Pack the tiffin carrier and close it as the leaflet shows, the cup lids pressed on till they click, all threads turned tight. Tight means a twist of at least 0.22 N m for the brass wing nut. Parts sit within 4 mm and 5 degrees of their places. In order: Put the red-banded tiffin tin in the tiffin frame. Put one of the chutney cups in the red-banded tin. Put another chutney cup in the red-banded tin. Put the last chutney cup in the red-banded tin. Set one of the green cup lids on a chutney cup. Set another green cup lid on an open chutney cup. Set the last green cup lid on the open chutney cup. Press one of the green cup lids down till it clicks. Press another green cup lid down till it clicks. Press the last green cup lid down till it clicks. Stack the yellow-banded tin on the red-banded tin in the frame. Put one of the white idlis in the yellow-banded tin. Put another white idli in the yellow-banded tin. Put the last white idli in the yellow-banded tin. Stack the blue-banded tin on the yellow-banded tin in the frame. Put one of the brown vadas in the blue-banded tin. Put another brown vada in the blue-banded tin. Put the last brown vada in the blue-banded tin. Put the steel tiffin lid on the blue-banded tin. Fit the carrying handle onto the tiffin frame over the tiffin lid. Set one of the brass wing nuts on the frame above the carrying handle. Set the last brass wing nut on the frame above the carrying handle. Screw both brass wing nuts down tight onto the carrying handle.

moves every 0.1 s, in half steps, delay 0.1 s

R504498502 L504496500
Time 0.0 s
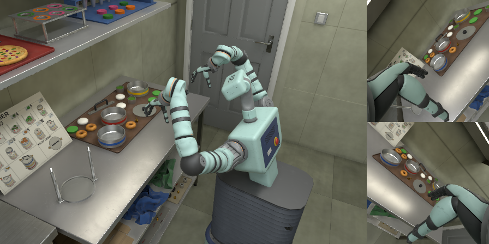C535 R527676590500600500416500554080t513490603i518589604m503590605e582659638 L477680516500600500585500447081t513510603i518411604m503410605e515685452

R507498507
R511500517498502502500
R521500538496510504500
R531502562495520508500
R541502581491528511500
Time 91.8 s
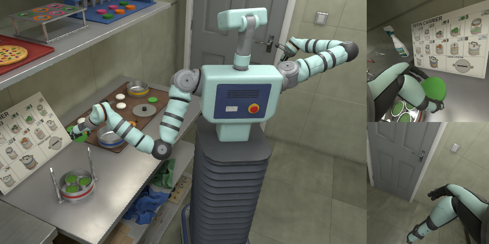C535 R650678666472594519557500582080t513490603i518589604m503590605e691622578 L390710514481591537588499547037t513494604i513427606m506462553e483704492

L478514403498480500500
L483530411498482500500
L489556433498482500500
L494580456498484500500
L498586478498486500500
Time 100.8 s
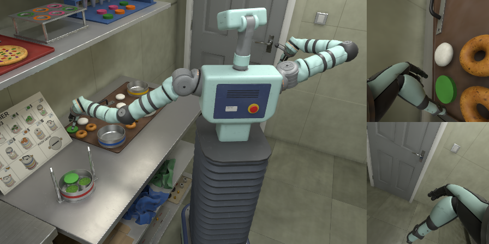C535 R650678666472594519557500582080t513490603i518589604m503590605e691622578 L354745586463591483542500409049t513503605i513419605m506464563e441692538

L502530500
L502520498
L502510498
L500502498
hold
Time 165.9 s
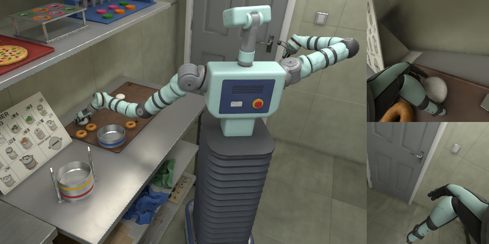C535 R656678677472594519556500583080t513490603i518589604m503590605e697622589 L363750603476591533582500557049t513503605i513419605m505464563e458704567

Lt500495500i500505500
Lt500495500i500506500
Lt500495500
Lt500496500i500505500
Lt500498500i500503500
Lt500494500i500507500m500500498
Lt500490500i500511500m500500497
Lt500489500i500511500
Lt501488500i501512500m500500497
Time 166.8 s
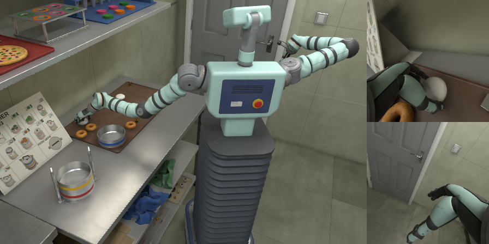C535 R656678677472594519556500583080t513490603i518589604m503590605e697622589 L363750603477591533582500557037t513496604i513428605m505463561e458704567

hold
Lt501488500m501500497
hold
L502494498
L502486498i500511499m500500497
L502472498
L502450494
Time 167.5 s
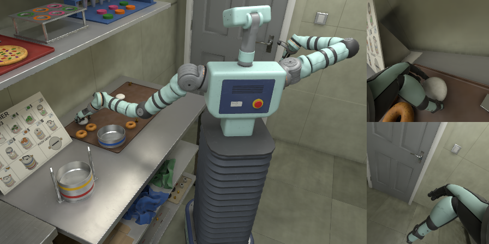C535 R656678677472594519556500583080t513490603i518589604m503590605e697622589 L363749603477591533582500557036t513495605i513429606m506463556e459704566

L505430488500498500500m500499498
L513426465
L519432440500498500500
L523448418e520524448
L526468404e523524438
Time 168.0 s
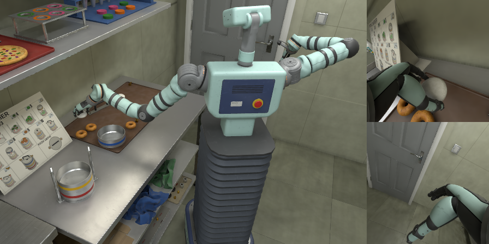C535 R656678677472594519556500583080t513490603i518589604m503590605e697622589 L366733596476591533581500558036t513495605i513429605m506462553e461707562

L526480398e527522436
L522488396e527518436
L520494394e525514434
L518494394500498500500e525508434
L516490394
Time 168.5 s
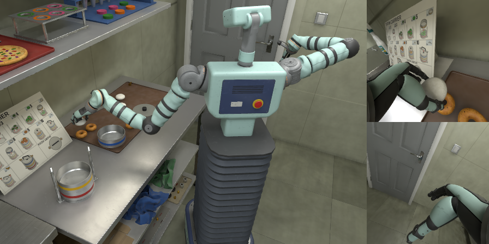C535 R656678677472594519556500583080t513490603i518589604m503590605e697622589 L372728568476591533581500558036t513495605i513429605m506462553e469713544

L514486397500496500500
L510484397500494500500
L510480397500492500500
L510476397500490500500
L510474399500488498500e508484449
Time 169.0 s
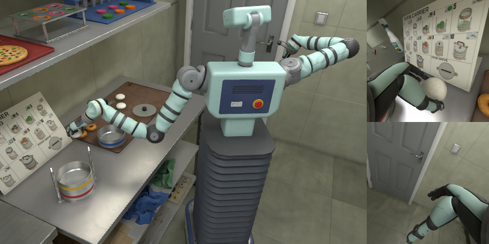C535 R656678677472594519556500583080t513490603i518589604m503590605e697622589 L376724539474591532579500562036t513495605i513429605m506462553e474712529

L512472401500488498500
L514470401498490500500
L514472401498490500500
L516474400500492500500
L518484402500494500500t499488499
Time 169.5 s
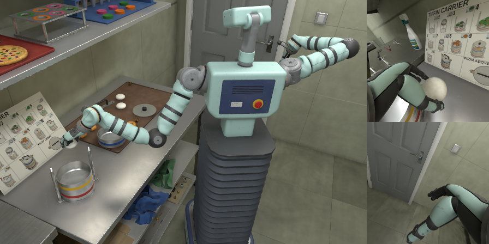C535 R656678676472594519556500583080t513490603i518589604m503590605e697622589 L379717511472591529572500570036t513495605i513429605m506462553e477707515

L519498406500494500500
L518518420
L517532438498498500500
L511530461
L506520479
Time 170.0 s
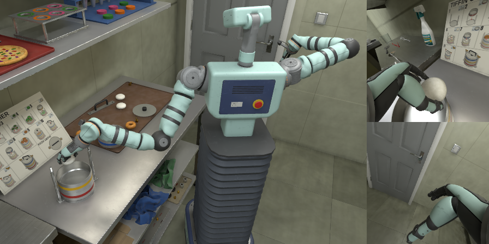C535 R656678676472594519556500583080t513490603i518589604m503590605e697622589 L384720487471591529569500572036t511495604i513429605m506462553e482704506

L503508492
hold
Lt501489500
hold
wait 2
L500498504
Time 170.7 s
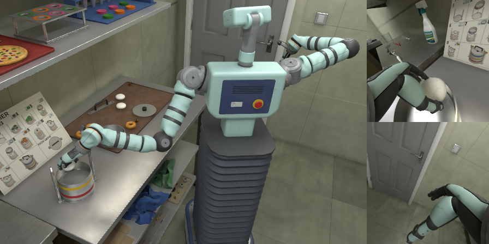C535 R656678676472594519556500583080t513490603i518589604m503590605e697622589 L385723484470591528569500573036t512495604i513429605m506462553e483704505

hold
L498496504
hold
hold
hold
L500508500t502488500
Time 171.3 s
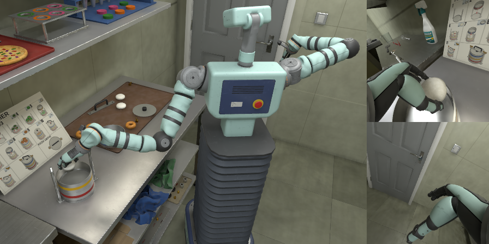C535 R656678676472594519556500583080t513490603i518589604m503590605e697622589 L385723485470591528569500573036t512495604i513429605m506462553e483704505

L500520500
L500534502
L500546502
L500544500
L500536502
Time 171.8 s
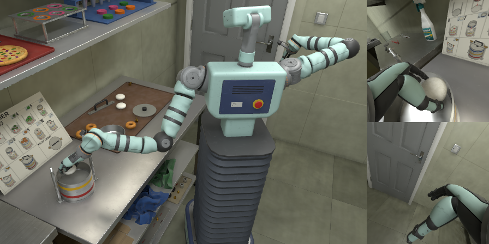C535 R656678676472594519556500583080t513490603i518589604m503590605e697622589 L384730485470591528569500573036t513495605i513429605m506462553e484706507

L500524502
L500512500t501491500i501508500
L500504500t500497500i500503500
Lt500501500i500499500
Lt500501500i500499500
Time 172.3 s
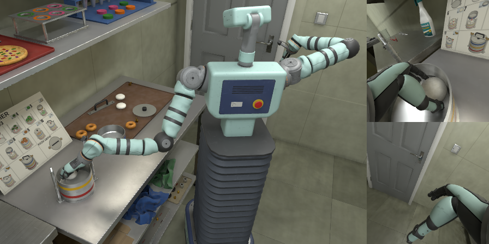C535 R656678676472594519556500583080t513490603i518589604m503590605e697622589 L384737485470591528569500572037t513495605i513428605m506462553e485707508

Lt500502500i500498500
Lt500502500i500498500
Lt500505500i500494500m500500501
Li500495500m500501505
Lt500502500m500501506
Lt500499500m500501506
Lm500500505
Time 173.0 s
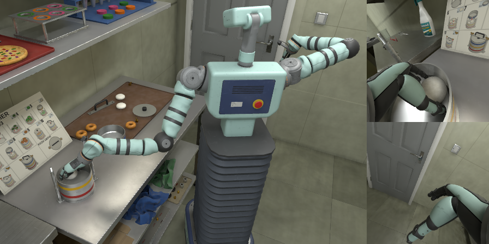C535 R656678676472594519556500583080t513490603i518589604m503590605e697622589 L384737485470591528569500573046t513501605i513421605m506463557e485707508

hold
hold
L500486500
L500470502
L500448504
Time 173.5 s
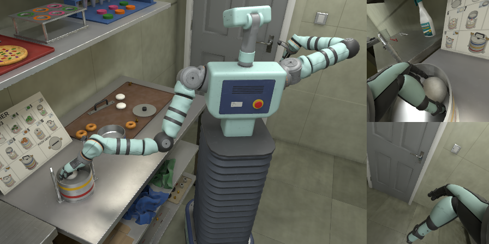C535 R656678676472594519556500583080t513490603i518589604m503590605e697622589 L384736485470591528569500573045t513500605i513421605m506463562e485707508

L501428508500502500500t500503500i500497500
L502420528498508498500t500504500i500496500
L504424550496516494500t500504500
L504442574493524493500
L504462594491530493500
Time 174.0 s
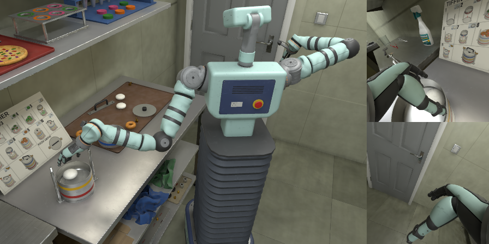C535 R656678676472594519556500583080t513490603i518589604m503590605e697622589 L385718491474592528573500568050t513504604i513417605m506463562e483703505

L507482606489534491500
L509494610489536491500e486508521
L507502610489540491500e484508523
L507508610489544491500
L509510608489546493500
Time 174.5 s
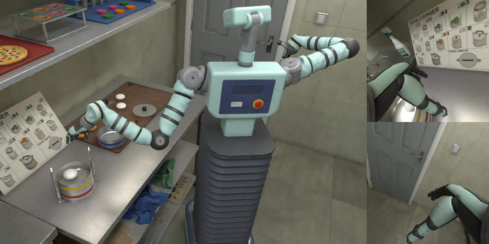C535 R656678676472594519556500583080t513490603i518589604m503590605e697622589 L387714519489597524591500541051t513504604i513417605m506463562e479704509

L511510607488548495500
L511512609488550495500
L511514607486550497500
L511514609486550501500e476504532
L511514609486550501500e475504536
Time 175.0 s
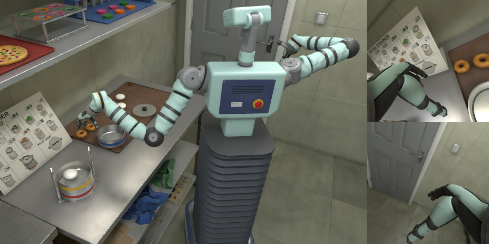C535 R656678676472594519556500583080t513490603i518589604m503590605e697622589 L390718548503599512600498497051t513504604i513417605m506463562e473704514

L513512607486550503500e475502536
L515512607487548507500
L515512607487544509500
L515512607487542511500
L514512605487542513500
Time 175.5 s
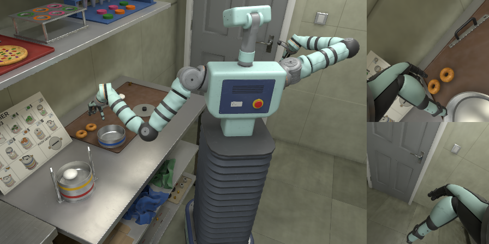C535 R656678677472594519556500583080t513490603i518589604m503590605e697622589 L393722578499600496588498453051t513504604i513417605m506463562e466705525

L514510605487540513500
L516508605487536515500
L516508605487534517500
L517508607489532517500
L516508605489530517500
